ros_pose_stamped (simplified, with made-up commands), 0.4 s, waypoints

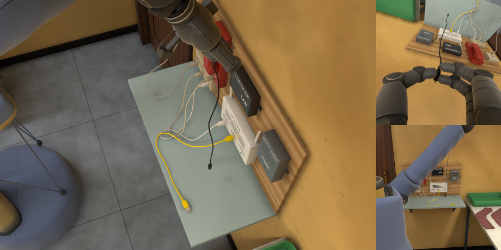R 387 -865 587, 45 -23 -86, 32 94 -9, 3, tips 0 -15 159, 15 12 159, -15 10 160. Base. Camera -102 -1177 1238, 41 34 -85, 64 -77 0
pose: {position: {x: 0.3874, y: -0.8652, z: 0.5866}, orientation: {x: 0.144, y: 0.954, z: -0.086, w: 0.247}}
gripper: {position: 0.0032}
thumb: {thumb_x: 0.0000, thumb_y: -0.0145, thumb_z: 0.1587}
index: {index_x: 0.0152, index_y: 0.0122, index_z: 0.1593}
middle: {middle_x: -0.0152, middle_y: 0.0102, middle_z: 0.1603}
base: {forward: 0.0000, left: 0.0000, turn_left: 0.000}

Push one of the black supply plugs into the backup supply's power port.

pose: {position: {x: 0.3878, y: -0.8652, z: 0.5868}, orientation: {x: 0.144, y: 0.955, z: -0.086, w: 0.246}}
gripper: {position: 0.0000}
thumb: {thumb_x: 0.0000, thumb_y: -0.0076, thumb_z: 0.1546}
index: {index_x: 0.0152, index_y: 0.0088, index_z: 0.1574}
middle: {middle_x: -0.0152, middle_y: 0.0035, middle_z: 0.1572}
